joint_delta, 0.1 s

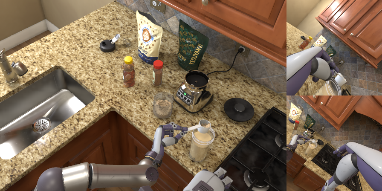R joints -54 -6 75 -57 98 44, 335 -282 453, 17 -9 -98, 95 -25 19, 106, tips 16 -12 136, 28 115 137, 5 116 138, -18 116 134. L joints -46 43 82 58 -52 18, 630 -142 264, 75 -66 -8, -67 -74 -12, 0, tips 9 -49 135, 22 -51 136, 6 -58 139, -11 -28 71. Camera 12 -277 1176, 58 29 -76, 45 -89 1

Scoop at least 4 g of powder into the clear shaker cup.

L502498503495505504500t511474488i499511494m500517490r500500501
